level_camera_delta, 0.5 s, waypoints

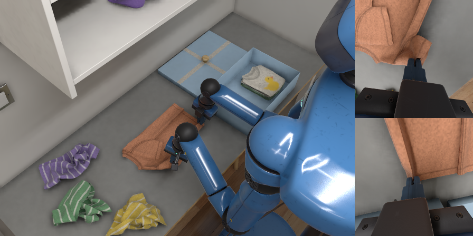R 121 1291 990, -8 99 7, -76 -11 64, 3. L 6 1259 774, -17 97 14, 89 22 -40, 3. Base. Camera 1333, 1 79 61, 100 -1 0

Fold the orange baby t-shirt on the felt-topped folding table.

R484490513499500499502 L466478528496519500501 B500500500
